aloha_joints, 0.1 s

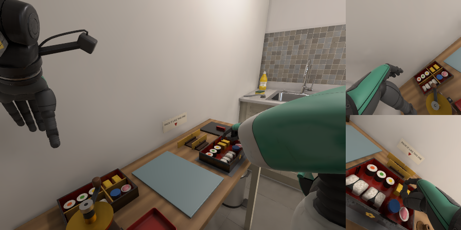R joints 134 107 -105 126 79 -59 16, 479 -397 55, 17 2 -99, 98 10 17, 0, tips 33 78 95, 28 110 121, 5 40 64, -10 38 59, -22 38 55. L joints 145 54 -80 81 -91 101 -152, 541 301 348, 1 0 -100, -100 0 -1, 96, tips 15 12 123, 21 -106 124, 4 -106 125, -13 -107 122, -28 -104 102. Torso joints 138. Camera 130 309 488, 71 -61 -34, -66 -75 -5
[2.523, 0.935, -1.392, 1.418, -1.587, 1.770, -2.661, 1.00, 0.015, 0.012, 0.123, 0.021, -0.106, 0.124, 0.004, -0.106, 0.125, -0.013, -0.107, 0.122, -0.028, -0.104, 0.102, 2.331, 1.875, -1.827, 2.208, 1.375, -1.033, 0.280, 0.00, 0.033, 0.078, 0.095, 0.028, 0.110, 0.121, 0.005, 0.040, 0.064, -0.010, 0.038, 0.059, -0.022, 0.038, 0.055, 0.138]

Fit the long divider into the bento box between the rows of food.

[2.523, 0.935, -1.393, 1.417, -1.587, 1.770, -2.661, 1.00, 0.015, 0.012, 0.123, 0.021, -0.106, 0.124, 0.004, -0.106, 0.125, -0.013, -0.107, 0.122, -0.028, -0.104, 0.102, 2.305, 1.889, -1.848, 2.218, 1.349, -0.995, 0.284, 0.00, 0.033, 0.078, 0.095, 0.028, 0.110, 0.121, 0.005, 0.040, 0.064, -0.009, 0.037, 0.059, -0.021, 0.038, 0.055, 0.138]
